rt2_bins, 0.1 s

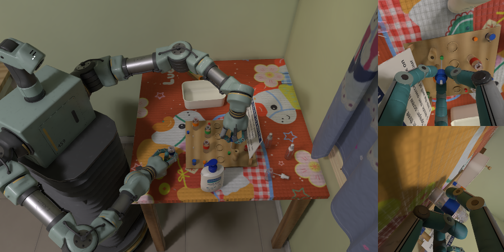R 386 214 24, 2 91 -41, -1 41 91, 29, tips 0 28 102, 19 7 151, -18 6 151. L 614 324 154, -3 0 -100, -64 -77 2, 15, tips 0 16 146, 13 -8 146, -14 -8 146. Base. Camera 836 -369 1102, -33 54 -77, 87 48 -3

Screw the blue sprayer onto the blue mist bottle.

0 128 128 128 128 128 128 230 128 128 128 128 128 128 128 128 128 117 123 128 130 131 166 255 128 128 128 129 128 128 128 127 128 128 128 128
